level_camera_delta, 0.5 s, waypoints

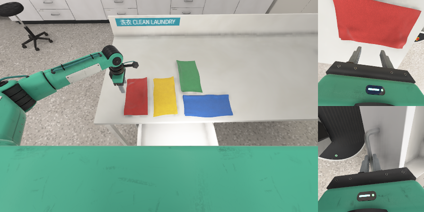R 108 786 -41, 0 89 46, -3 -46 89, 12. L -203 602 474, 0 100 0, 3 0 -100, 58. Base. Head 0 60. Camera 1492, 0 87 50, 100 0 0

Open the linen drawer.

R500500492498500500488 L500500500 E500499
